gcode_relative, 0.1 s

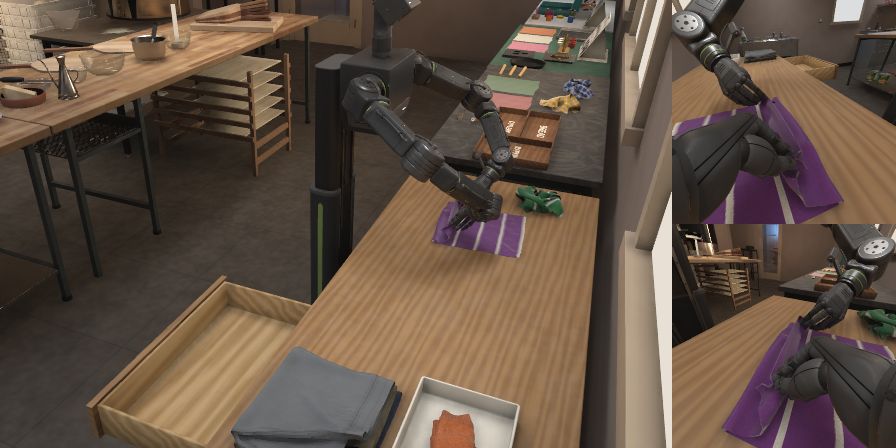R 380 -125 874, -59 -5 -81, -8 100 0, 0, tips 12 40 104, 18 45 106, 4 36 105, -10 38 102, -23 40 91. L 366 63 872, -59 -4 -81, -7 100 0, 0, tips 13 -34 105, 18 -44 106, 6 -45 107, -11 -38 102, -23 -40 92. Base. Camera 713 -1844 1836, -35 80 -49, 91 41 1

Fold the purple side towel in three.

T1 G91 G1 X7.6 Y0.9 Z-5.3 A-0.1 B2.0 C0.0 S0.0
T2 G91 G1 X7.2 Y1.4 Z-4.5 A-0.3 B1.9 C0.0 S0.4
